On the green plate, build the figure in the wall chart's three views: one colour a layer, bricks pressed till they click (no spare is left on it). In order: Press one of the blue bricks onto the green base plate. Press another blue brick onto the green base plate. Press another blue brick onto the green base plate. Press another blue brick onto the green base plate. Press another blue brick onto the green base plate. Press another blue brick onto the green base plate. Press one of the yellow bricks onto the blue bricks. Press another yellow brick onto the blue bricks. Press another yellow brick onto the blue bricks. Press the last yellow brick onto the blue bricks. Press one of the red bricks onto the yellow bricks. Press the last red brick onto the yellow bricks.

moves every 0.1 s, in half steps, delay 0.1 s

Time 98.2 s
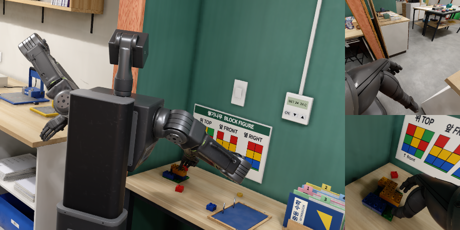C514 R536676703468592521553499585047t512509604i520569605m505569605r492534553l482533547e580635611 L385647688475582552571479567081t513510603i518411604m503411605r489410602l476412586e369553664

R490508380499470501500t501501500r500500502
R489520384499470501500l500500501
R491530410499472501500l500500501
R494536438500478500500
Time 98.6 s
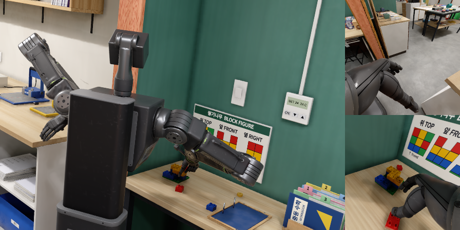C514 R534678685465592515539499592047t513510604i520569605m506569605r492534555l482532549e586630596 L385647688475582552571479567081t513510603i518411604m503411605r489410602l476412586e369553664

R497536466500486500500
R497532483l500501501e501498493
Re501498501
hold
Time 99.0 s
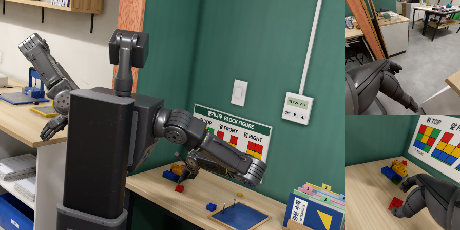C514 R534683681464592513533499594047t513510604i520569605m506569605r492534555l482533550e586629593 L385647688475582552571479567081t513510603i518411604m503411605r489410602l476412586e369553664

R500502497
hold
hold
R501518499t500503500i500497500m500498500
R501536499t500505500i500495500m500495500
